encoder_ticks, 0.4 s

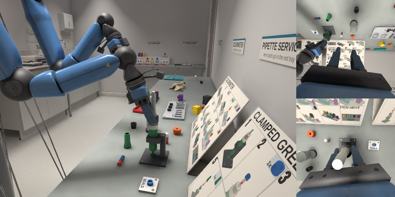R joints -11 13 96 -6 -87 -165, 590 -143 160, 39 -3 -92, -9 -100 0, 37. L joints -11 10 129 11 -108 -14, 510 88 315, 46 -27 -85, 52 86 0, 34. Torso joints 776. Base. Camera 532 -776 414, 7 96 -28, 100 -7 0
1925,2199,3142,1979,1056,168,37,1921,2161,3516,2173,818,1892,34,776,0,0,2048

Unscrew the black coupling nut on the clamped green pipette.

1874,2232,3093,1864,1014,468,52,1921,2161,3515,2173,818,1892,34,776,0,0,2048
